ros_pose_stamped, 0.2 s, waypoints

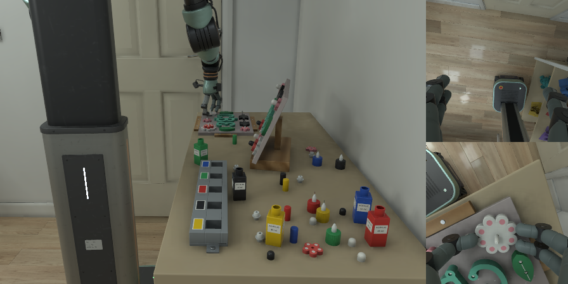R 440 -355 17, 4 0 -100, 88 -47 3, 46, tips 0 -32 130, 12 31 131, -12 31 131. L 579 188 287, 0 0 -100, 0 -100 0, 126, tips 0 75 145, 12 -74 147, -12 -74 147. Base. Camera -1062 -294 420, 94 -4 -33, -5 -100 0
right_pose: {position: {x: 0.4398, y: -0.3548, z: 0.0167}, orientation: {x: 0.856, y: 0.516, z: 0.016, w: 0.010}}
right_gripper: {position: 0.0461}
right_thumb: {thumb_x: 0.0000, thumb_y: -0.0324, thumb_z: 0.1300}
right_index: {index_x: 0.0115, index_y: 0.0307, index_z: 0.1305}
right_middle: {middle_x: -0.0115, middle_y: 0.0309, middle_z: 0.1307}
left_pose: {position: {x: 0.5790, y: 0.1877, z: 0.2866}, orientation: {x: -1.000, y: 0.000, z: 0.001, w: 0.001}}
left_gripper: {position: 0.1261}
left_thumb: {thumb_x: 0.0000, thumb_y: 0.0751, thumb_z: 0.1454}
left_index: {index_x: 0.0115, index_y: -0.0741, index_z: 0.1465}
left_middle: {middle_x: -0.0115, middle_y: -0.0741, middle_z: 0.1465}
base: {forward: 0.0000, left: 0.0000, turn_left: 0.000}

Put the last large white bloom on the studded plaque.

right_pose: {position: {x: 0.4398, y: -0.3547, z: 0.0167}, orientation: {x: 0.856, y: 0.516, z: 0.016, w: 0.010}}
right_gripper: {position: 0.0513}
right_thumb: {thumb_x: 0.0000, thumb_y: -0.0356, thumb_z: 0.1340}
right_index: {index_x: 0.0115, index_y: 0.0336, index_z: 0.1335}
right_middle: {middle_x: -0.0115, middle_y: 0.0339, middle_z: 0.1337}
left_pose: {position: {x: 0.5788, y: 0.1870, z: 0.2866}, orientation: {x: -1.000, y: 0.000, z: 0.001, w: 0.000}}
base: {forward: -0.0007, left: 0.0002, turn_left: 0.000}
